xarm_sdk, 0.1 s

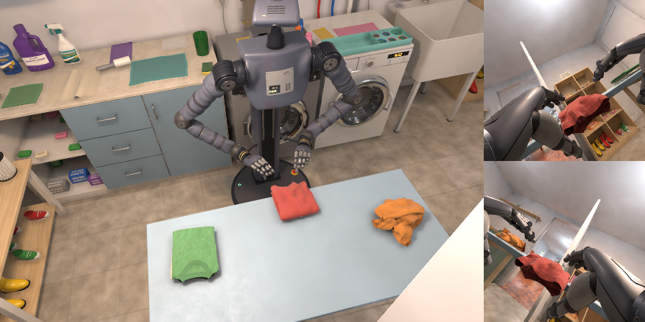R 304 -109 6, 80 39 -46, 42 19 89, 91, tips 15 -6 124, 21 100 126, 4 100 126, -13 100 122, -27 100 105. L 306 35 6, 78 -41 -46, -41 21 -89, 92, tips 14 7 125, 21 -101 126, 3 -100 126, -13 -100 122, -28 -100 105. Base. Camera 1254 -384 1237, -65 11 -75, 23 97 -6
right.set_servo_cartesian([304.1, -108.6, 5.6, 117.7, -0.5, 115.9])
right.set_gripper_position(804)
right.move_thumb(14.8, -6.1, 124.4)
right.move_index(21.1, 99.8, 125.7)
right.move_middle(3.6, 99.7, 125.9)
right.move_ring(-12.6, 100.0, 121.9)
right.move_little(-27.5, 99.6, 104.8)
left.set_servo_cartesian([306.0, 35.2, 5.5, -117.7, -0.3, -117.6])
left.set_gripper_position(813)
left.move_thumb(14.4, 6.6, 124.6)
left.move_index(21.2, -100.8, 125.8)
left.move_middle(3.5, -99.7, 125.6)
left.move_ring(-12.6, -99.8, 122.1)
left.move_little(-27.9, -100.2, 104.6)
base.move(0.0, 0.0, 0.0)

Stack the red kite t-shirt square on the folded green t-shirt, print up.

right.set_servo_cartesian([309.0, -107.2, 3.4, 112.3, -0.1, 115.2])
right.set_gripper_position(850)
right.move_thumb(14.8, -9.4, 124.4)
right.move_index(21.1, 101.4, 125.7)
right.move_middle(3.6, 102.8, 125.9)
right.move_ring(-12.6, 103.3, 121.9)
right.move_little(-28.5, 102.1, 104.0)
left.set_servo_cartesian([310.8, 34.0, 3.8, -112.6, -0.3, -116.6])
left.set_gripper_position(842)
left.move_thumb(15.5, 8.8, 124.7)
left.move_index(21.2, -102.9, 125.8)
left.move_middle(4.5, -102.2, 125.6)
left.move_ring(-12.6, -103.0, 122.1)
left.move_little(-27.9, -101.2, 104.2)
